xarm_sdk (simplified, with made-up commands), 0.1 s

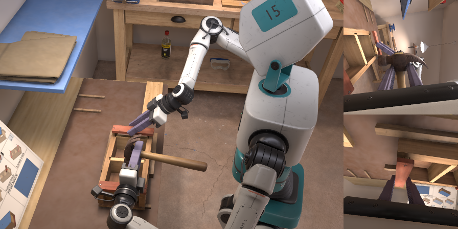R 538 35 969, 67 20 -71, -25 97 3, 34. L 434 228 1085, 17 -99 0, 0 0 100, 32. Base. Camera 131 1002 1974, 19 -72 -66, -95 -31 6
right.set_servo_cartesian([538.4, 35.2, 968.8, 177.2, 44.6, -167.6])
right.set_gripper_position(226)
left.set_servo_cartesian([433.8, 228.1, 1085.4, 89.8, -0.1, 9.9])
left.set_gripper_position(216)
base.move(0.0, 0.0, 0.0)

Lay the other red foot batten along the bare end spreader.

right.set_servo_cartesian([538.8, 35.3, 966.1, 177.3, 44.9, -167.6])
right.set_gripper_position(0)
left.set_servo_cartesian([433.4, 228.0, 1086.7, 89.7, -0.2, 10.0])
left.set_gripper_position(9)
base.move(0.0, 0.1, 0.0)
